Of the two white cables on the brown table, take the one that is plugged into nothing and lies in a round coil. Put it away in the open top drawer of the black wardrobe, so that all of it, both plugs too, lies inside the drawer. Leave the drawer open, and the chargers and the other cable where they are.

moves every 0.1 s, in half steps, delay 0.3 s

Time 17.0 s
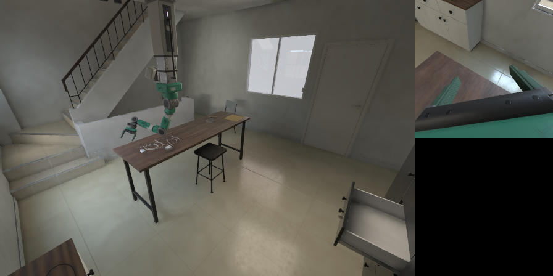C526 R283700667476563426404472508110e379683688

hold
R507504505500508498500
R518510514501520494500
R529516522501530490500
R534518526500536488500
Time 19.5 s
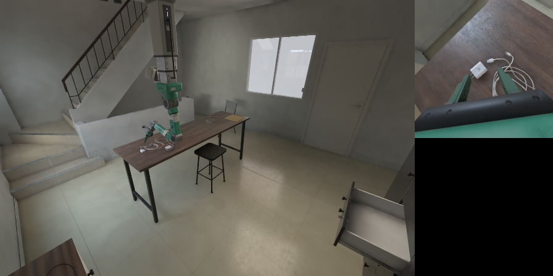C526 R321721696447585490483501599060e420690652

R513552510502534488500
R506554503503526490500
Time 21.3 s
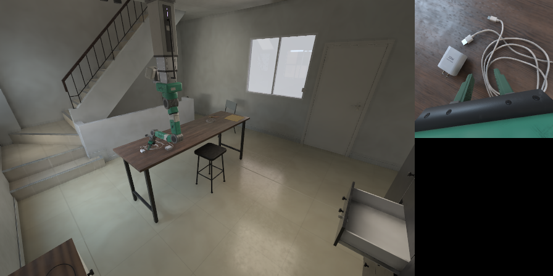C526 R325749701457590503507500600045e421689650

hold
hold
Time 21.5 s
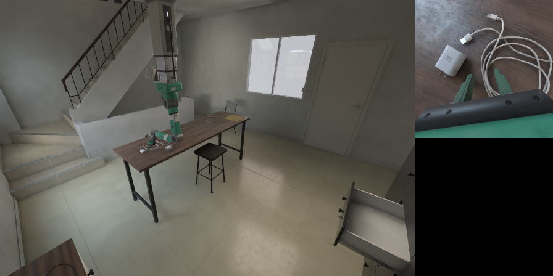C526 R325750701457590503507500600045e421689650

R500506500500500500488
R500502500500500500460
R500502500500500500466
hold
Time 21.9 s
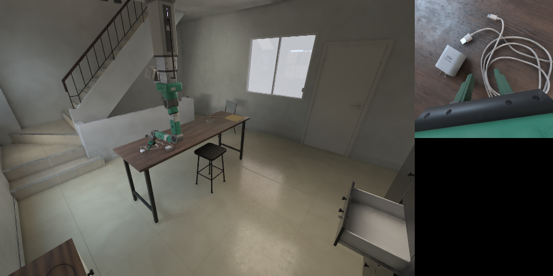C526 R325750701457590503507500600042e421689650

hold
R498498500
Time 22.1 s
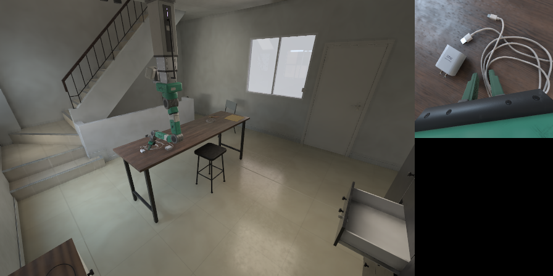C526 R325750701457590503507500600004e421689650

R500480500
R500454500
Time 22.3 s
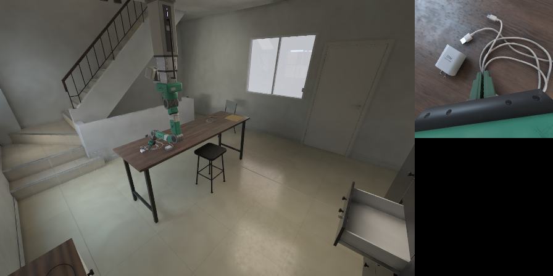C526 R325750701457590503507500600003e421689650

R500424498
R496404501
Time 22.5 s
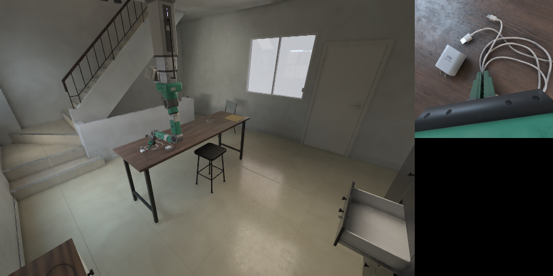C526 R325749701457590503507500600003e421689649

R489390506500504500500
R481382511500508502500
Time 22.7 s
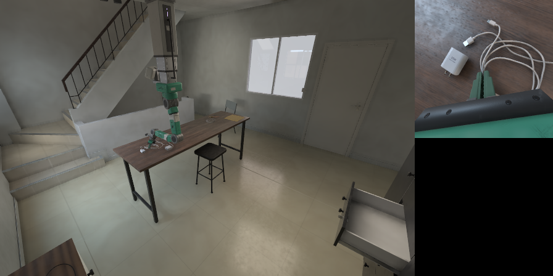C526 R325741701456590503507500600003e422689649

R470384514500510502500
R460386517500512502500
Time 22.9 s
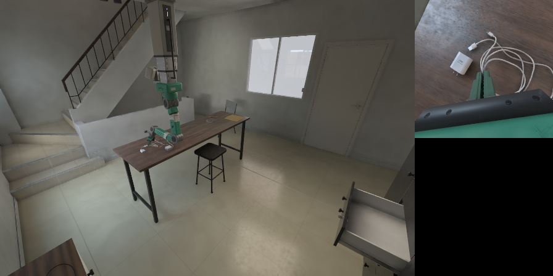C526 R325731701456590504508500600003e421689650

R450388521501512504500
R450396521501512504500
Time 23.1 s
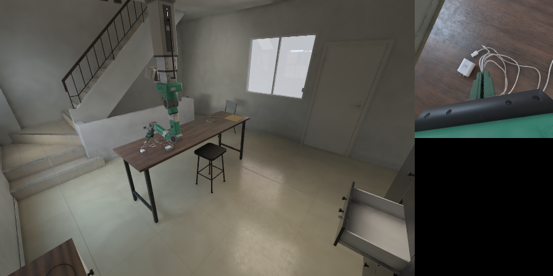C526 R322719702456590506512499599003e418690653

R462424517500508502500
R473452512500504502500
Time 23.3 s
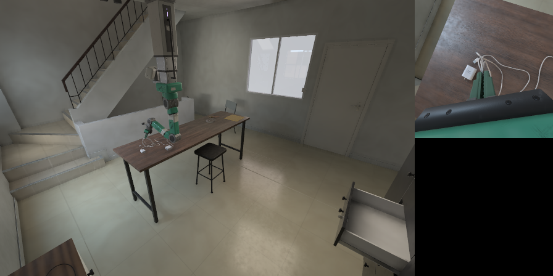C526 R317707704455589508516499599003e412691660

R483472506500504500500
R485474506
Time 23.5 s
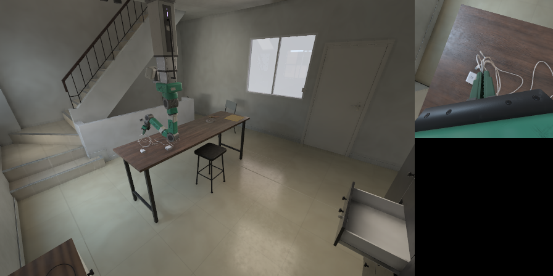C526 R313699706455589510519499598003e406691667

R483472506500502502500
R485472508500502502500
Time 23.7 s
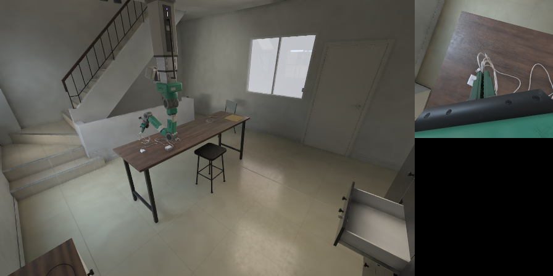C526 R311696707455588510521499598003e403691670

R485474508500504502500e474496514
R479462511500506500500e457492510
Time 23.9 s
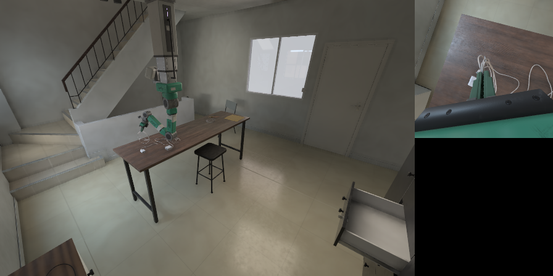C526 R309693708454588511521499598003e401691673

R467442510500506502500e430486507
R458426516500508502500e414480507
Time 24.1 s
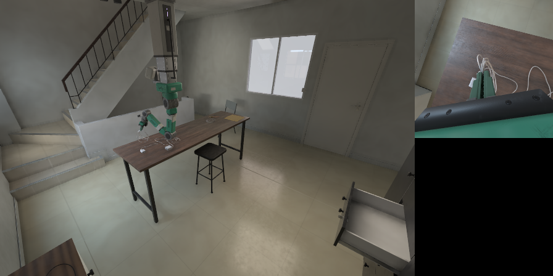C526 R308690709454588512523499597003e399691674

R465440513500508502500e428480505
R479458509e454484504
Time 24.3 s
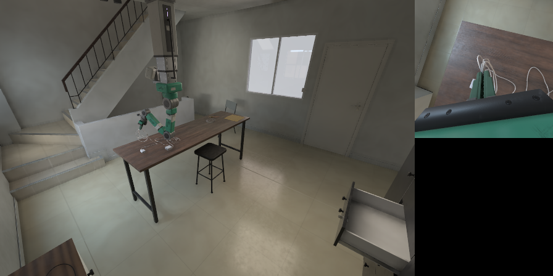C526 R305685710454588512525499597003e392689675

R489472506e470490504
R490476503500502502500e474492503
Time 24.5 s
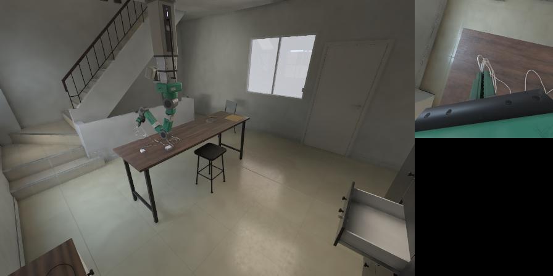C526 R301678711454588513527500596003e384687676

R485470510502504502500e464488489
R485466512502504502500e446480455
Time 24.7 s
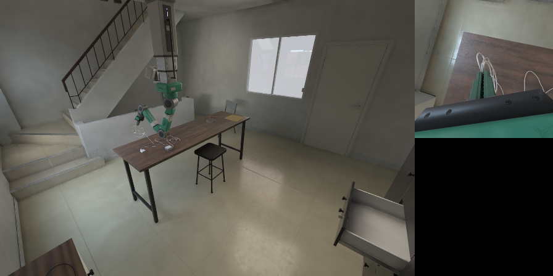C526 R300675712454587514528500596003e381686676

R487472506e436474424
R490480501500502500500e438470415
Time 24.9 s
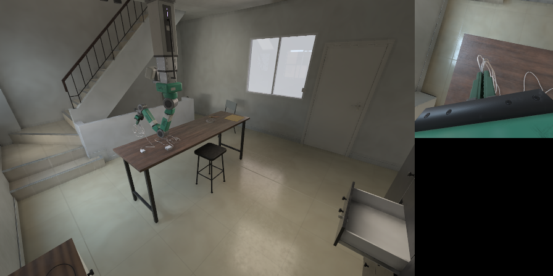C526 R299673713453587515529499596003e378685676

R490478501500504500500e435462420
R477446507502508500500e409434421
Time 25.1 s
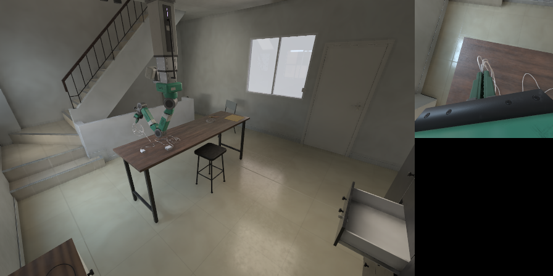C526 R297669713452587515530500595003e371682669

R467412512502510500500e386404428
R460388515502512502500e384382443
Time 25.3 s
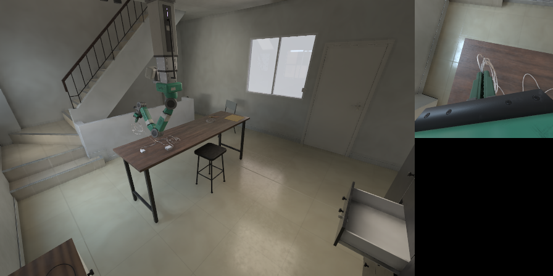C526 R296667714452587515531500595003e365679661

R464382519502514502500e395374453
R468380516503514504500e407368456
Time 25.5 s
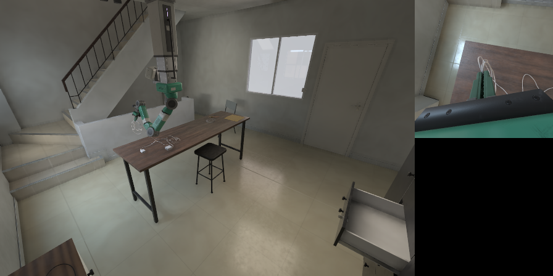C526 R293659714453587517534500594003e354670653

R472378516503512504500e422362458
R474376514503512504500e436356460
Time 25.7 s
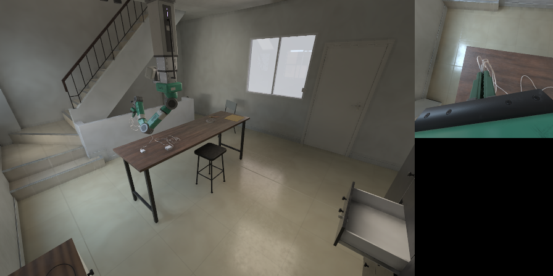C526 R289648716453586519538500593003e343657649

R476376513502510502500e451350462
R478378513e464348468
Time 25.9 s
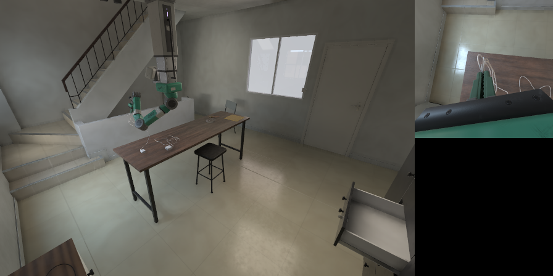C526 R287639717453586520541501591003e339651646

R478378513e477346475
R476378513502502502500e488344483
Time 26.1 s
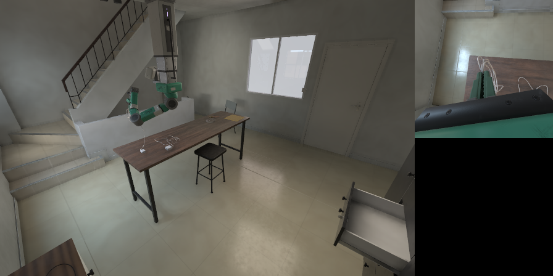C526 R284624718453585523544501590003e330629641

R477384511e502350486
R481398509e511370491
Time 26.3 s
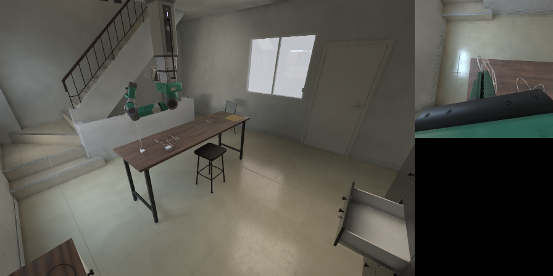C526 R282612719453585523545501589003e327613638

R485418506e512404500
R491452505502500500500e507450505
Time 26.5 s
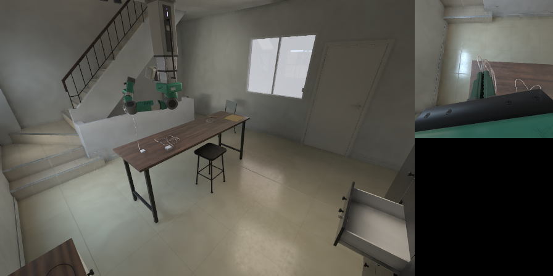C526 R279600721453585523545501589003e327598637

R498482502
R500498500
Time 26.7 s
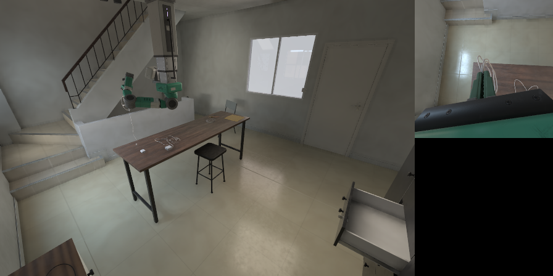C526 R278592721453585524546500589003e328587637

hold
hold
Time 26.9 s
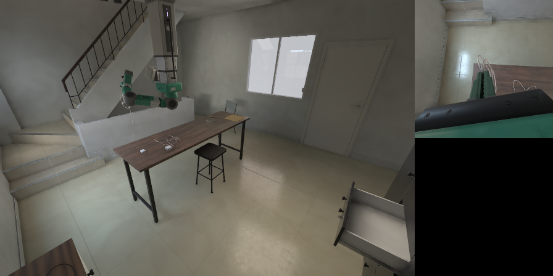C526 R277589722453585524546500589003e328585637

hold
hold
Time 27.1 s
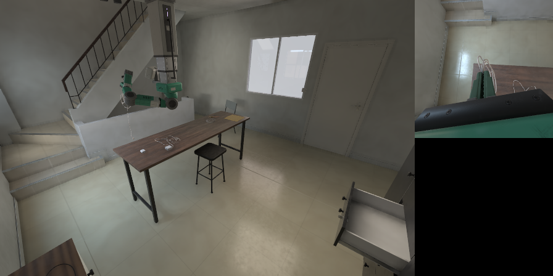C526 R277589722453585524546500589003e328585637

B499500499
B495500495
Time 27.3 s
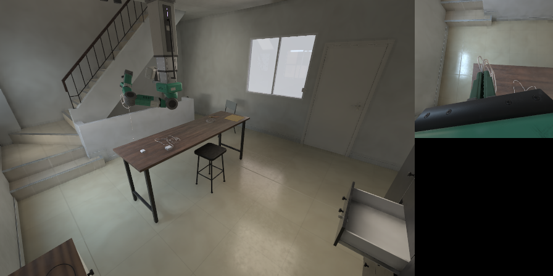C526 R277589722453585524546500589003e328585637

B489500490
B484500485
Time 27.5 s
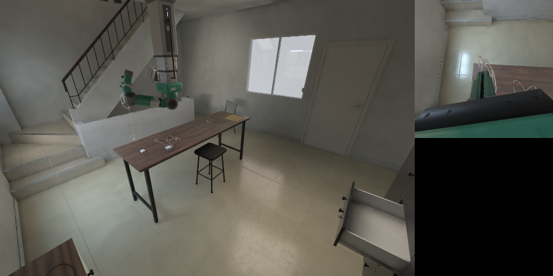C526 R277589722453585524546500589003e328585637

B479500480
B473499475
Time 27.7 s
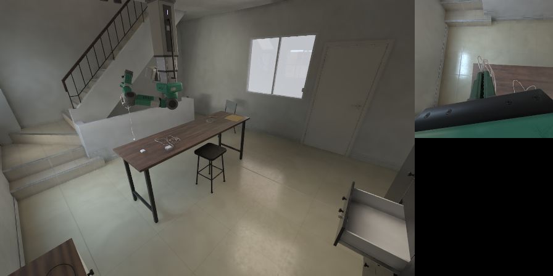C526 R279589722453585525546500589003e329585637

B467498470
B462497466
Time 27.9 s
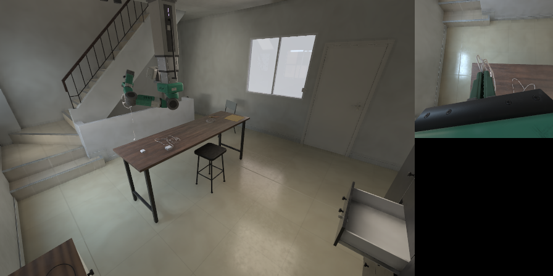C526 R283589723454585526548500587003e330585637

B458496462
B453495458
